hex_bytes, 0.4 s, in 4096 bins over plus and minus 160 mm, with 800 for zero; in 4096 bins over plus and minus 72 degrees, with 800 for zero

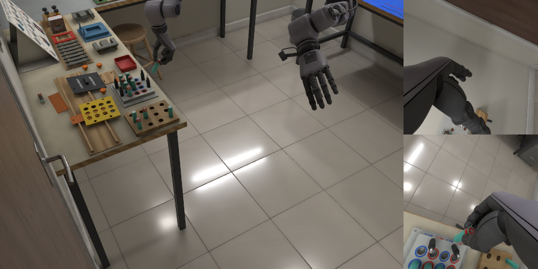R -204 852 1372, -47 86 -21, 83 51 21, 11, tips 15 33 124, 21 58 125, 5 59 125, -12 43 56, -28 40 51. L 318 652 826, 39 78 -49, 33 39 86, 96, tips 15 12 123, 26 -105 124, 5 -106 125, -16 -106 122, -40 -102 103. Base. Camera 1778, -1 69 73, 100 2 0

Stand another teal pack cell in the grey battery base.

7295817A063487E96CFFF800800800800800800800800800800800800800800800800800800800800800000800800800800800800800800800800800800800800800800800800
